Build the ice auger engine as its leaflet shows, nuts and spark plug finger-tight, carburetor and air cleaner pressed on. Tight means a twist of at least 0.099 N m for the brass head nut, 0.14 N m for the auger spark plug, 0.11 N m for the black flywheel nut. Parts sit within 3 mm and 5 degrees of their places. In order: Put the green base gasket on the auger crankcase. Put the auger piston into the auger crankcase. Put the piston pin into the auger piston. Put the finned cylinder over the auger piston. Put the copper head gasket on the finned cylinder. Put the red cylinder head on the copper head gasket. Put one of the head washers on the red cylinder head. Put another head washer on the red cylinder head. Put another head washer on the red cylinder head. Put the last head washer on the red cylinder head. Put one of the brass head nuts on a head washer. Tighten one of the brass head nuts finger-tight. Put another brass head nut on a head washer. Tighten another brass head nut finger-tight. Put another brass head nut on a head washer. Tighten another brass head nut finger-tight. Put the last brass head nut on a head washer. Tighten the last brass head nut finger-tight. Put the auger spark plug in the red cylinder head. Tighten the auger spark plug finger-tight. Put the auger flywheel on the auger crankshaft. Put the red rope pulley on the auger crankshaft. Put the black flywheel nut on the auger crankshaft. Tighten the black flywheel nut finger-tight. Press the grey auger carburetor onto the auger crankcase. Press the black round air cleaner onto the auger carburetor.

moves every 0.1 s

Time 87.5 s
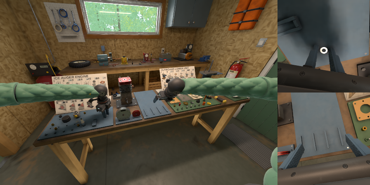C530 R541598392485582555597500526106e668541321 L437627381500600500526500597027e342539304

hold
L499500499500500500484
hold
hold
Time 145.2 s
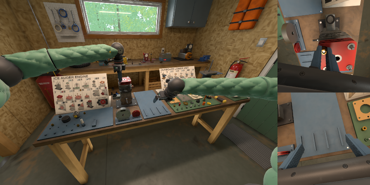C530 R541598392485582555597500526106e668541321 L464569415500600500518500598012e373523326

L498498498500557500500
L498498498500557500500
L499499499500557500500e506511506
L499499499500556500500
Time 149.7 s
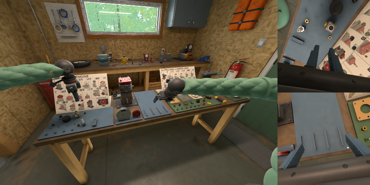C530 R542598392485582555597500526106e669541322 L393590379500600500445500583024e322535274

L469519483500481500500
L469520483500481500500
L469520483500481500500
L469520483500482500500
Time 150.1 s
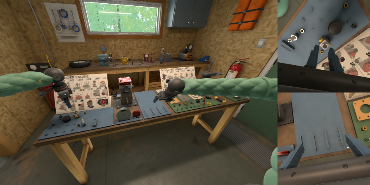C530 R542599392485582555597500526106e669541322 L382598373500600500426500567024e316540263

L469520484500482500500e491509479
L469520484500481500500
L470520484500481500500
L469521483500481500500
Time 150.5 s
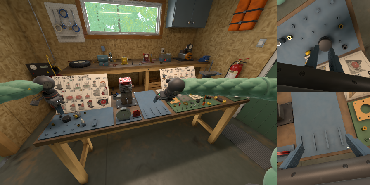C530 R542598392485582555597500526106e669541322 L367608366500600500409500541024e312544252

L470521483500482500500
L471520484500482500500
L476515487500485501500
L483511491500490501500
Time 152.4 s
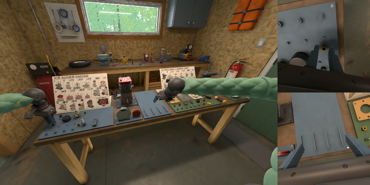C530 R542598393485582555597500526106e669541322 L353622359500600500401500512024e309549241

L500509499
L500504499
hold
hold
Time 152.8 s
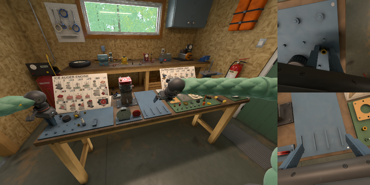C530 R542598393485582555597500526106e669541322 L353626359500600500401500512024e309551242

L500499499500500500482
hold
hold
hold
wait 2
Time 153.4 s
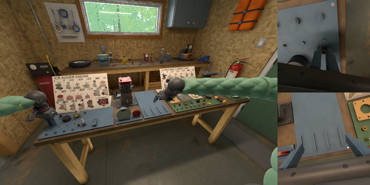C530 R542598393485582555597500526106e669541322 L353626359500600500401500512012e309551241

L501488499
L503478501
L510468505500496501500
L518463510500492501500
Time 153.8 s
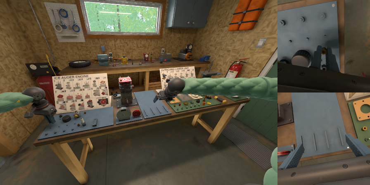C530 R542598393485582555597500526106e669541322 L355619360500600500401500510012e309549242

L527461516500489500500e508485528
L534461520500486500500e511482535
L537464523500484500500e514482540
L539466523500483500500
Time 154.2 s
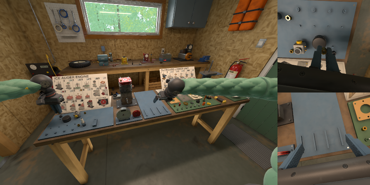C530 R542598393485582555597500526106e669541322 L366605367500600500400500493012e313542254

L541468524500483500500
L541470524500483500500
L541472525500482500500e522483543
L542473525501482500500e523483541
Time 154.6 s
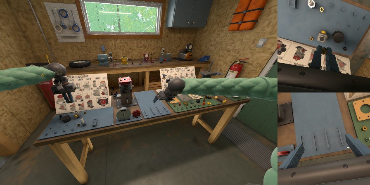C530 R542598392485582555597500526106e669541322 L383592377500600500405499468012e320534270

L543474525501482500500e526483542
L543475526500482499500
L544476527500481499500
L543478526500481500500
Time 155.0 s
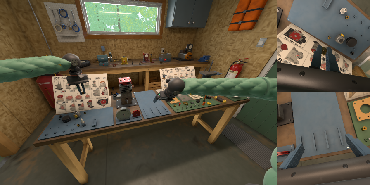C530 R542598392485582555597500526106e669541322 L404581391500600500420500440012e331527287

L543479526501481500500
L544479526501481500500e537484539
L544480526500481500500
L544482526500481500500
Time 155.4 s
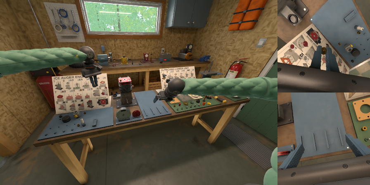C530 R541598392485582555597500526106e669541321 L423572402500600499440499420012e345520302

L543484526501481500500
L543485526501481500500
L543486526501481500500
L544487526501481500500
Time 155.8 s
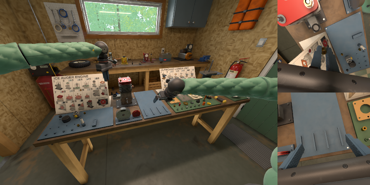C530 R541598392485582555597500526106e668541321 L441567414500600500465499406012e362515315

L544489526500481500500
L544491526500481499500
L542494526501481500500
L541496525501481500500e554499527
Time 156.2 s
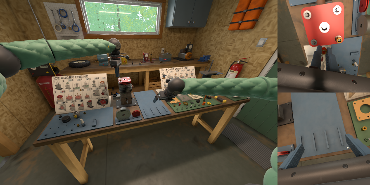C530 R541598392485582555597500526106e668541321 L458563424500600499489499401012e381513326

L538498522501483500500
L533499519501486500500
L523500514501490500500
L515500509501493499500
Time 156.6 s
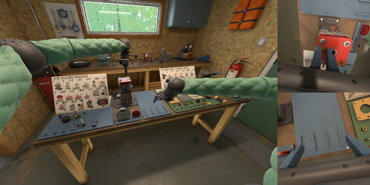C530 R541599392485582555597500526106e667541321 L474563435499600499514500401012e397512333

L506499503
L501499499500499500500
L499498498
hold
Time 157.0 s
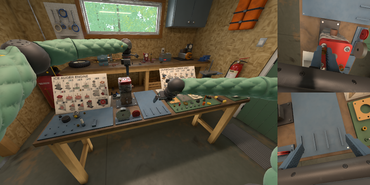C530 R541598392485582555597500526106e668541321 L476564436500600500517500402012e399512334

hold
hold
L498499498
hold
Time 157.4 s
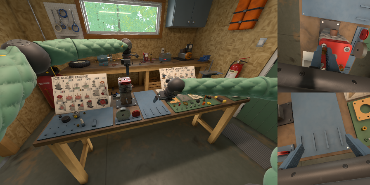C530 R541598392485582555597500526106e668541321 L476564436500600500517500402012e399512334

L498498498
L499498498
hold
hold
L500502498
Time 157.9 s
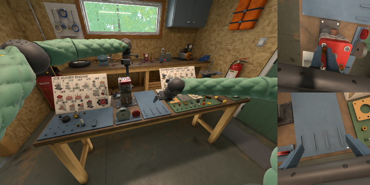C530 R541598392485582555597500526106e668541321 L476564436500600500517500402012e399512334

L500505498
L499506498
L499504499
L499504499
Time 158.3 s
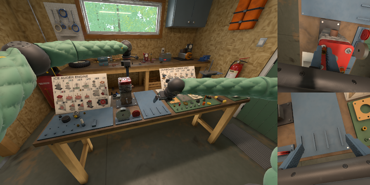C530 R541598392485582555597500526106e668541321 L476567436500600500517500402012e399513334

L500503498500504500500
L499501498501524500500
L499499498500545500500
L499499498500555500500
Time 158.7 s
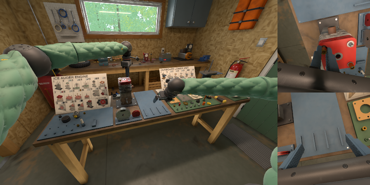C530 R541598392485582555597500526106e668541321 L476568436500600500473500404012e398516334

L499499498500556499500
L499499498500556499500
L499499498500557500500
L499499498500556500500
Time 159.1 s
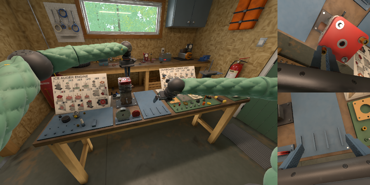C530 R541598392485582555597500526106e668541321 L476568436500600500411500455012e397520336

L499499498500556500500
L499499498500557500500
L499499498500556500500
L499499498500556500500
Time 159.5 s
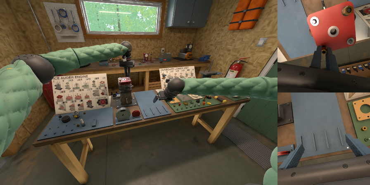C530 R541598392485582555597500526106e668541321 L476568436500600500403500526012e396524336

L499499498500557500500
L499499498500557500500e509510506
L499499498500557500500
L499499498500557500500
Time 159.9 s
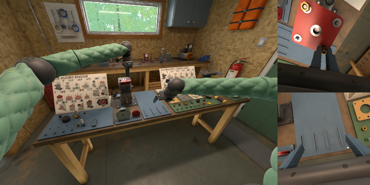C530 R541598392485582555597500526106e668541321 L476568436500600500465500594012e396526337

L499499498500556500500
L499499498500556500500
L499499498500556500500
L500499498500556500500
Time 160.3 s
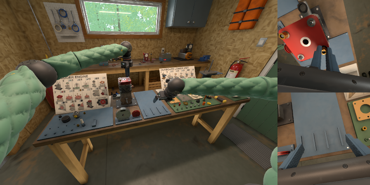C530 R541598392485582555597500526106e668541321 L476568436500600500545500589012e396529337

L500499498500557500500
L500499498500557500500
L500499498500556500500
L499499498500556500500
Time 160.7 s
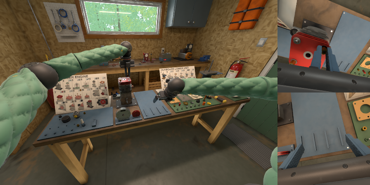C530 R541598392485582555597500526106e668541321 L476568436500600500597500525012e396531338

L499499498500553500500
L499499498500534500500
L500499498500515500500
hold
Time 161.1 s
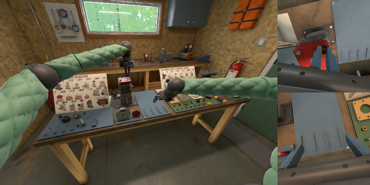C530 R541598392485582555597500526106e668541321 L476568436500600500599500483012e396533338

L500499498500501500500
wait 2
L499499498500500500510
L499499498500500500509
hold
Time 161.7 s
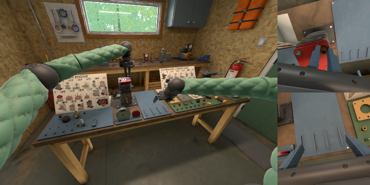C530 R541598392485582555597500526106e668541321 L476568436500600500598500482021e396533338

hold
L499499499500487500500e509499503
L500499499500465500500
L500497498500449500500
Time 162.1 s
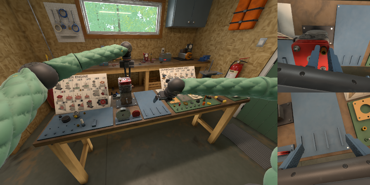C530 R541598392485582555597500526106e668541321 L476568436500600500599500515021e396531338

L500498498500444500500
L499498499500444500500
L499498499500444500500
L499498498500444500500
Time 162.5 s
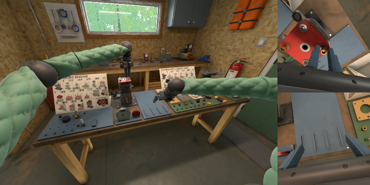C530 R541598392485582555597500526106e668541321 L476568436500600500555501584021e396530338

L499499498500443500500
L499499498500444500500
L499498499501444500500
L499498499501443500500
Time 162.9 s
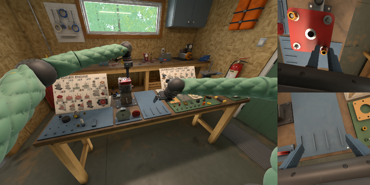C530 R541598392485582555597500526106e668541321 L476568436500600500475500597021e396528337

L499498498500444500500e509496502
L499498498500443500500
L500498499500443500500
L500498499500443500500
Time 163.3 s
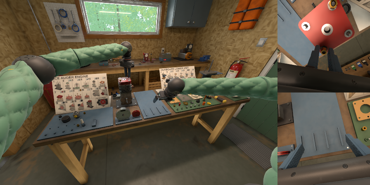C530 R541598392485582555597500526106e668541321 L476568436500600500411500546021e396525337

L499498498500443500500
L499498498500444500500
L499498499500444500500
L499499499500444500500
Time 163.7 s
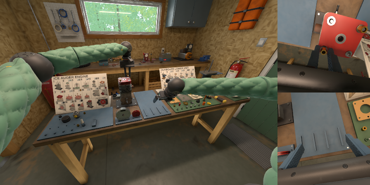C530 R541598392485582555597500526106e668541321 L476568436500600500407500464021e397522336

L499498498500444500500
L499498498500445500500
L500498498500443500500e511493502
L500498498500443500500
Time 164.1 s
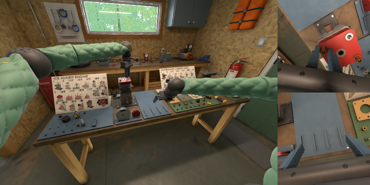C530 R541598392485582555597500526106e668541321 L476568436500600500464500407021e397518335

L499498499500444501500
L499498499500450500500
L499498499500461500500
L499499498500474500500
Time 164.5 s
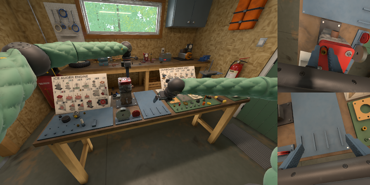C530 R541598392485582555597500526106e668541321 L476568436500600500529500404021e398514334

hold
hold
L499497499500500500500
L499498499500500500485
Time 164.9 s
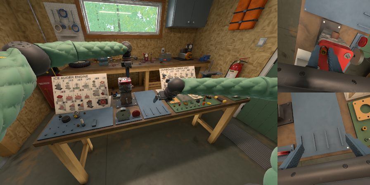C530 R541598392485582555597500526106e668541321 L476568436500600500534500406021e398513334

hold
hold
hold
hold
hold
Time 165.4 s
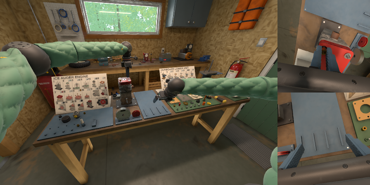C530 R541598392485582555597500526106e668541321 L476568436500600500534500406012e398514334

L499498498500512500500
L499498498500535500500
L499498498500551500500
L499498498500555500500
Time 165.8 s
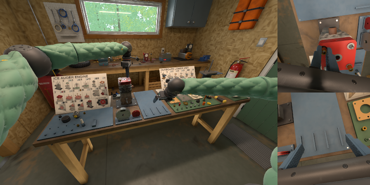C530 R541598392485582555597500526106e668541321 L476568436500600500480500402012e398516334

L499498498500556499500
L500498498500555499500
L499498498500556500500
L499498498500556500500
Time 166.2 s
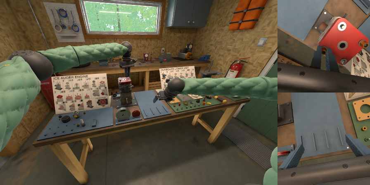C530 R541598392485582555597500526106e668541321 L476568436500600500414500449012e397520336

L499498498500557499500
L499498498500556499500
L499498498500556500500
L499498498500556500500e509509505
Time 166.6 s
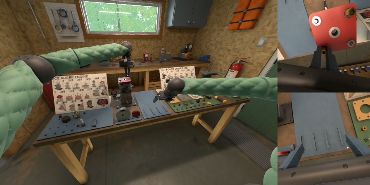C530 R541598392485582555597500526106e668541321 L476568436500600500405500530012e396524336

L500498498500556500500
L499498498500556500500
L499498498500557499500
L499498498500555500500
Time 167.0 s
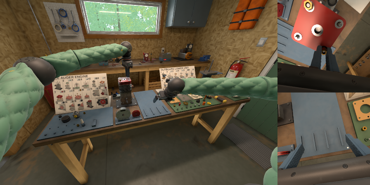C530 R541598392485582555597500526106e668541321 L476568436500600500458500591012e396526337

L499498498500555500500
L500498498500556499500
L499498498500556500500
L499498498500557500500
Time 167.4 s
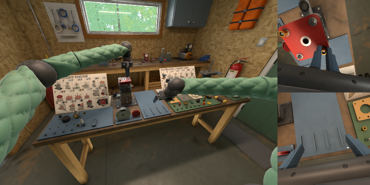C530 R541598392485582555597500526106e668541321 L476568436500600500538500592012e396529337

L499498498500556500500
L499498498500557500500
L499498498500557500500
L499498498500557500500
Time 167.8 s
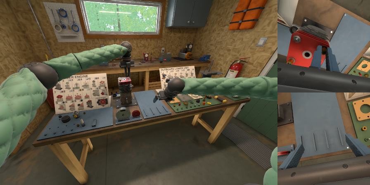C530 R541598392485582555597500526106e668541321 L476568436500600500595500533012e396531338

L499498498500551500500
L499498498500539500500
L499498498500526500500
L499498498500511500500
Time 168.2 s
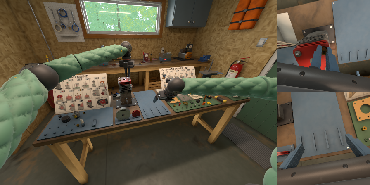C530 R541598392485582555597500526106e668541321 L476568436500600500599500485012e396533338

hold
hold
L499498498500499500510
L499498498500499500509
hold
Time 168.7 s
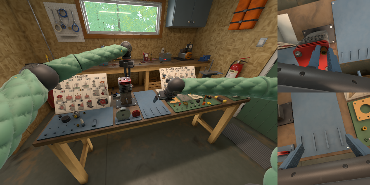C530 R541598392485582555597500526106e668541321 L476568436500600500598500482021e396533338

hold
L500499499500496500500
L500499499500477500500e509499503
L500498498500456500500
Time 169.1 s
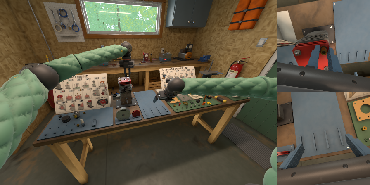C530 R541598392485582555597500526106e668541321 L476569436500600500600500496021e396532338

L499497498500446500500
L499498498500444500500
L499499499500443500500
L500499499500444500500
